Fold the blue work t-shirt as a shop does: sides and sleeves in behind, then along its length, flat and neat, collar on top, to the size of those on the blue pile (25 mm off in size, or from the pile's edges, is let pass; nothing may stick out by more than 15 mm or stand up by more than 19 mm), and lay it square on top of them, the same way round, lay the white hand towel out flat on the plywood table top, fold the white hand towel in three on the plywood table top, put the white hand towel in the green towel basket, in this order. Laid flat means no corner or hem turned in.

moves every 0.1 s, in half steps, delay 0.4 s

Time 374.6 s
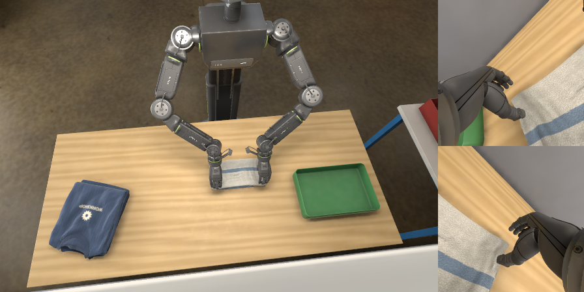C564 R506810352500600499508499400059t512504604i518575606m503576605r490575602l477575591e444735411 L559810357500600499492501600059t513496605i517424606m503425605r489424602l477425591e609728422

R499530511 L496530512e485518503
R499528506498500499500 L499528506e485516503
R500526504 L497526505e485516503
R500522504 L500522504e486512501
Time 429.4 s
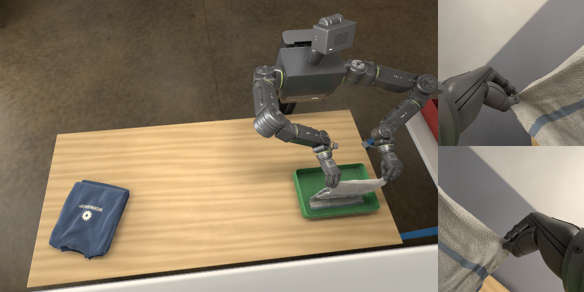C564 R629760330516577438519437425002t514530604i518544606m503545608r489538602l477539592e553700372 L687760336506578437492563577000t514470604i518458606m503462606r489462602l477460592e737725433

R494534542508496502500e528490503 L494534542508500502500
R494536542508496502500e537480506 L495536540510500503500
R495536540508496502500e539478507 L494536542511500501500
R495536540510498503500e541478508 L495536540509500500500
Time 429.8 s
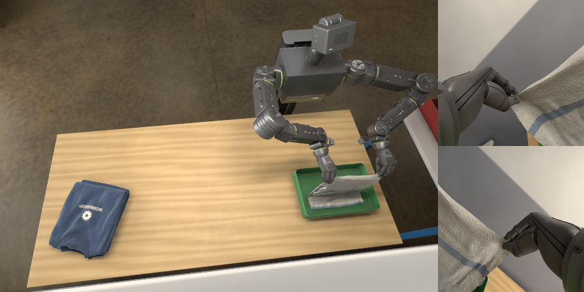C564 R628766337516581443521441422002t514530604i519544606m503545608r489538602l477539592e553703371 L687766343506581441492559580000t514470604i518458606m503462606r489462602l477460592e738727436

R495536540510498503500e541482508 L494536542509500500500
R494536542510498503500e541482508 L494536542509500500500
R494536542510498503500e542488506 L495534540509502500500
R494530537508498502500e534494504 L494532537509502500500
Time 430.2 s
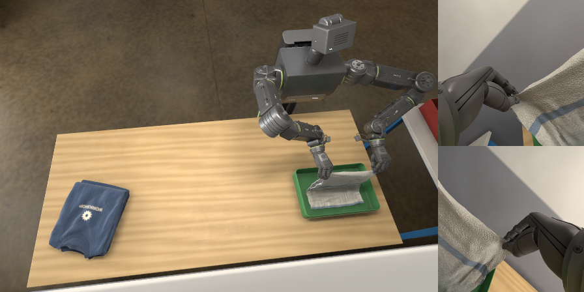C564 R627773345516584448524446420002t514530604i519544606m503545608r489538602l477539592e559699372 L686773350505584446492554584000t514470604i518458605m503462605r489462602l477460592e739728439

R494526533508498502500e521498502 L495526531509500500500
R494522528508498502500e515504501 L494522528509500500500
R495522527508498502500e512506499 L495520527509500500500
R497520528508498502500e512506499 L495520527509500500500
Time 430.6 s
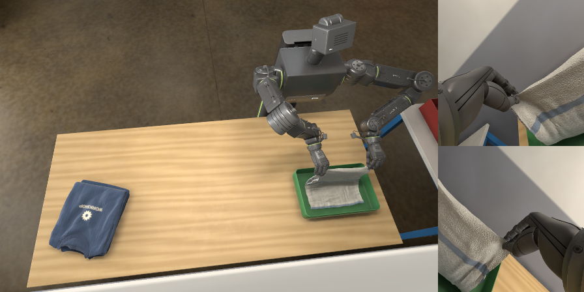C564 R627778351515586452526450417002t514529604i519544606m503545608r489538602l477539592e566697373 L685778356504586450492550586000t514470604i518458605m503462605r489462602l477460592e739729442

R498520526507498504500e512508499 L496520525508500502500
R497512519505498503500e507504499 L497514519
R497506510
hold
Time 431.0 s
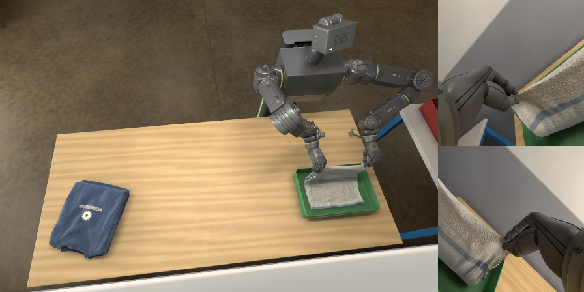C564 R626783356514589457527454415002t514529604i518544606m503545608r489538602l477539592e569698374 L685783361504589455492545589000t514470604i518458605m503462605r489462602l477460592e739730444

hold
hold
hold
hold
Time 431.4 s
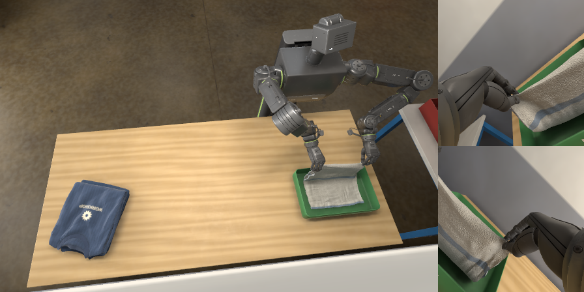C564 R626784357514590458528456415002t514529604i518544606m503545608r489538602l477539592e570698373 L685784363503590456491544590000t514470604i518458605m503462605r489462602l477460592e740730445

hold
hold
hold
R499504502 L499504502
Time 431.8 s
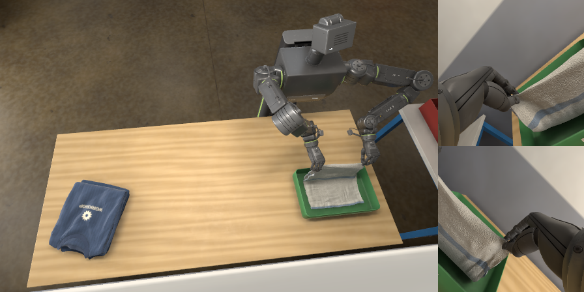C564 R626784357514590458528456415002t514529604i518544606m503545608r489538602l477539592e570698373 L685784363503590456491544590000t514470604i518458605m503462605r489462602l477460592e740730445

R503508499 L503508499
R502508492502500501500 L502508492503500499500
R502506483504502502500e489512494 L502504483504500500500
R501502478504502500500e477512492 L501500476504500500500
R500504475506504501500e473518490 L501502473504500500500
R500512470508504502500e470530489 L501512469507500499500
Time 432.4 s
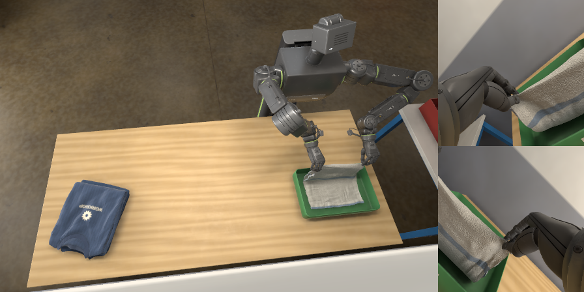C564 R627785357514590458528456415002t514529604i518544606m503545608r489538602l477539592e570699373 L685785363503590457491544590000t514470604i518458605m503462605r489462602l477460592e739730444

R503524465510506503500e467544485 L502524467509500500500e490498459
R503532461510508503500e468554483 L502532462511500501500
R502536458511508501500e472560485 L504534459512500502500
R501536460511508501500e471560487 L502534458513500500500
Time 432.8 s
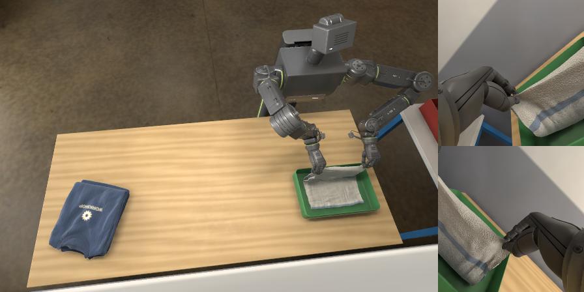C564 R627786353512591461527459413002t514529604i518544606m503545608r489538602l477539592e566702372 L686786358503591459491541591000t514470604i518458605m503462605r489462602l477460592e739730440

R501536460511508501500e476560490 L501536460512500499500
R503536461510506503500e475562491 L501536460511500501500
R501538460510506503500e480562494 L503536461509500500500
R501538460508506502500e482564495 L503536461509500500500
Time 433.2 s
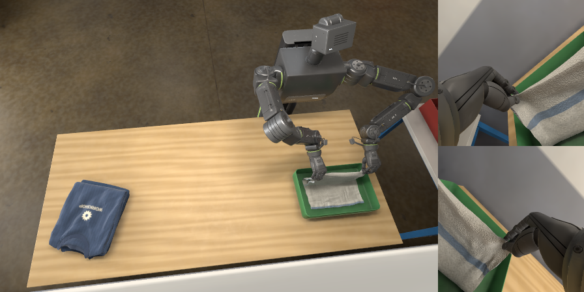C564 R628792346509594466524465410002t514529604i518544606m503545608r489538602l477539592e561711369 L686792352502594465491535593000t514470604i518458605m503462605r489462602l477460592e737730433

R501536460509506500500m501483491e485562499 L503536461509500500500
R501536460509506500500e488562501 L502536462509500500500
R500538462508506502500t505538478e496562503 L502536462509500500500
R502538462508506502500i496475486e503552504 L501536460509500500500
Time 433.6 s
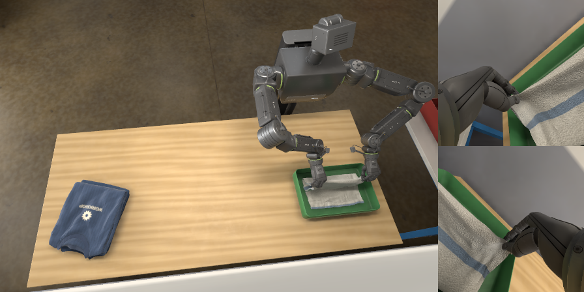C564 R629798340506596472521471407002t514529604i518543606m503545608r489538602l477539592e558722368 L687798345502596471491529595000t514470604i518458605m503462605r489462602l477460592e734731425

R502538462506506501500m501483490e504546505 L503536461
R501536464507506499500e506548506 L502534462506500501500
R502534467506506501500e508542506 L502532467506500501500
R501530469504506500500e515534506 L501528469506500501500
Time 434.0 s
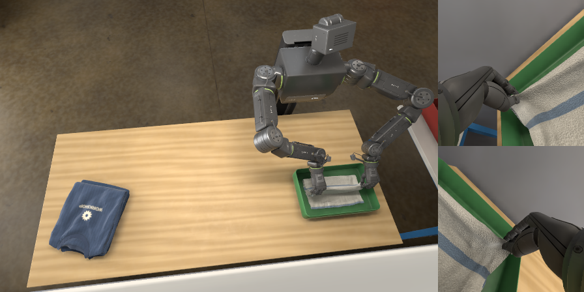C564 R629805333504597477518476405002t514529604i518543606m504544608r489538602l477539592e557731368 L688805338502597477491523597000t514470604i518458605m503462605r489462602l477460592e731732418

R502530471504506500500 L500530470504500500500
R502530471504506500500 L502530471504500500500
R502530471504506500500 L502530471505500498500
R500526475504504500500 L500526475504500500500
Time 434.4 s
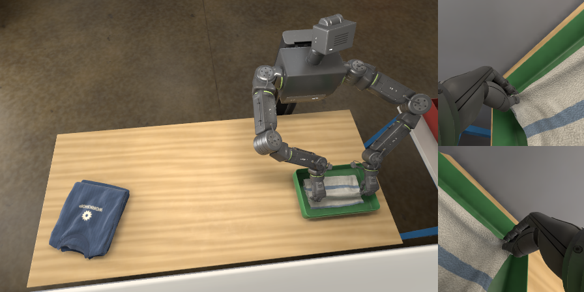C564 R630811326503598481515481403002t513529604i518543606m503544608r489538602l477539592e558738369 L688811332501598481491519598000t514470604i518458605m503462605r489462602l477460592e727733412

R500522479503504499500 L500522479504500500500
R499520484503504499500 L499518484
R500518487 L500516487503500499500
R498512490502502501500 L500512491
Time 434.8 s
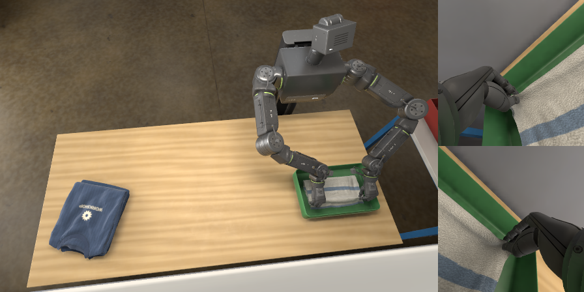C564 R630817321502599484512484402002t513529604i518543606m503544608r489538602l477539592e562742370 L689817327501599484491516598000t514470604i518458605m503462605r489462602l477460592e723735407

hold
hold
hold
R497500496507500499500 L499500497509500500500
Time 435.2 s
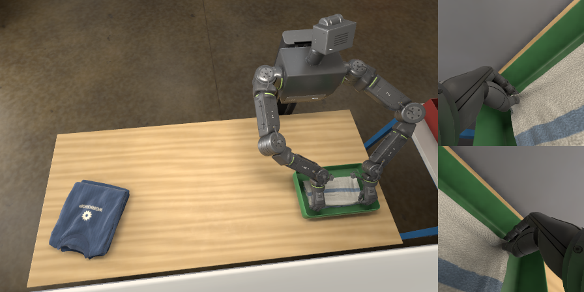C564 R631820318501599485510485402002t513529604i518543606m503544608r489538602l477539592e564745371 L689820324501599486491514599000t514470604i518458605m503462605r489462602l477460592e721737404

R499502493513500500500 L499502493515500501500
R499502493513500500500
hold
hold
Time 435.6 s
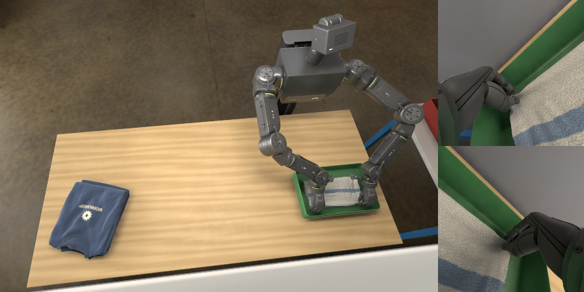C564 R630821317501599488509488401002t513529604i518543606m503544608r489538602l477539592e565745371 L689821323501599489491511599000t514470604i518458605m503462605r489462602l477460592e720737404

hold
hold
hold
R497498501t504535481i497479489m502487492r500503501l499503501 Lt503469483i497520489m501507495r500497501l499497500
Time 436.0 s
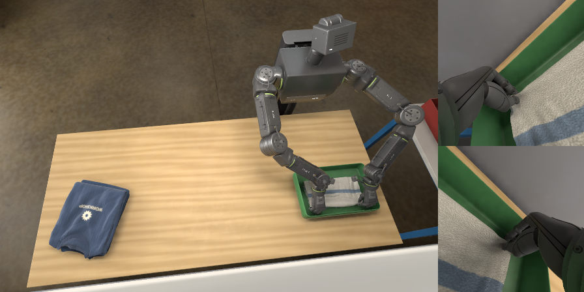C564 R631821317501600493510493401002t513528604i518543606m503544607r489538602l477539592e566745371 L689821322500600493491507599000t514470604i518458605m503462605r489462602l477460592e719735401

Rt501516493i499496497m500502497r499510501l497509502 L499496502t501487494i499501499m500492500r499489502l497490502
R498496504t500491500i500517501m501516499r498522501l498523501 Lt499510500i500480501m499474502r499477501l498476501
R498494504t500482500i500520499m501520499r499526500l500524500 L499494502t498520501i500477500m499473500r499477500l500475500
Rt500477501i499523499m502517499r500519499 Lt498525502i499479499m500479499r501485499l502483499
R496494503t500486500i499513499m502515498r502511499 L496492503t499514501m500488498r501491499l501491499
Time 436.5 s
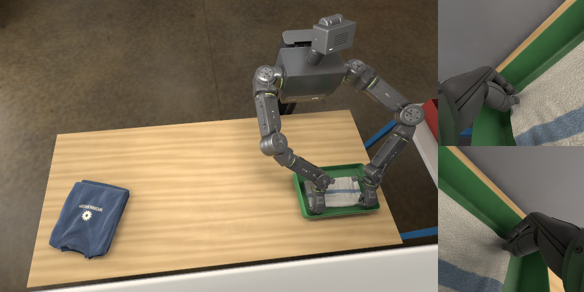C564 R631821317501600493510493401003t513529604i518544606m501545607r489541603l476543593e565745371 L689821322500600493491507599000t514469603i518456606m504459605r489458603l476457592e719735401

R497486505t500495500m502513498l501506499e499486497 L498484504t500504500m500492498r501494499l502495499
R497474505498500499500m501511498l501504499 L497474505i500499500m500494499
R496466507t500501500i500499500m501507499 L498466508498500499500l501499499
R497460510497500501500m500499501 L496462512496500500500m500502501
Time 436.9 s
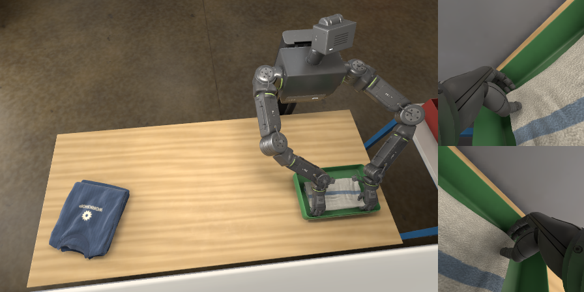C564 R631821317501600493509492401044t513510604i517568605m503565605r489567602l476566593e565744371 L689821322500600493491507599045t512490604i518433606m503433605r489436603l475432593e719735402

R497452514496500500500m499495502 L497452514494500499500m500504501
R495440518492500498500m499494502 L497440519492500498500e522472523
R493434521491500500500m499495501 L495434522491500500500e522468523
R493430526489500499500e479458493 L496430525491500500500m500501500
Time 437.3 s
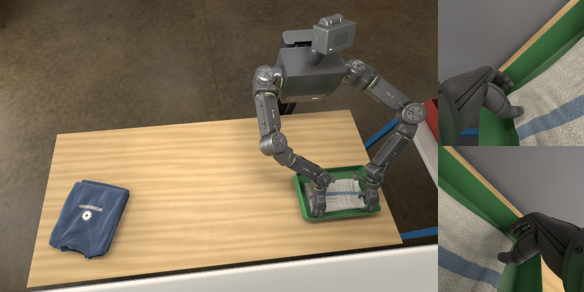C564 R630816318501600492510492401049t513510604i517568605m505575604r490569602l477570592e564741370 L689816323500600492491508599047t512490604i517432606m503428604r490431602l477430592e721732403

R493430526491500500500e478456495 L496430525491500500500
R492430528489500499500e477456497 L497430528489500499500
R487434534488498498500e474462498 L495434536485500499500
R482436543481494497500 L494436545481500497500
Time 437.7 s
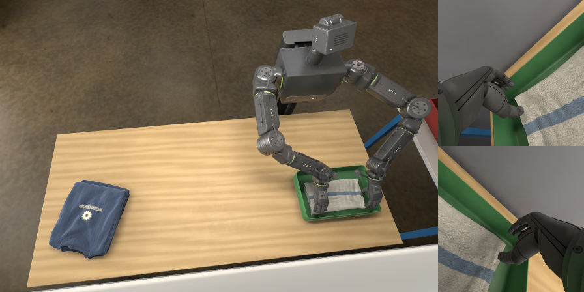C564 R630807320501599487509487401045t513510604i517568605m503569605r490569602l477570592e559735368 L689807325501599487491513599046t512490604i517432606m503431605r490431602l477430591e725727408

R476440550479492498500 L492440553479500498500
R476444550479492498500 L492442553479500498500
R482460538485494499500 L493458539485500499500
hold
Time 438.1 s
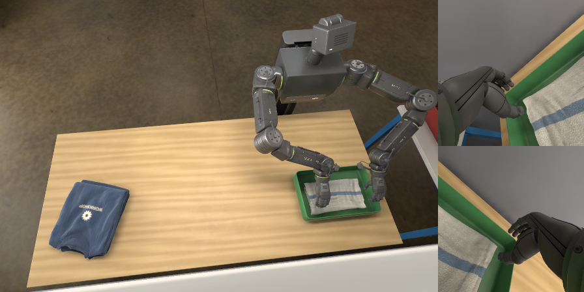C564 R628794325502598479510479403045t513510604i517568605m503568605r490569602l477570592e554728368 L688795331502598479491521597045t512490604i517432606m503432605r490431602l477430591e730724416

hold
hold
hold
hold
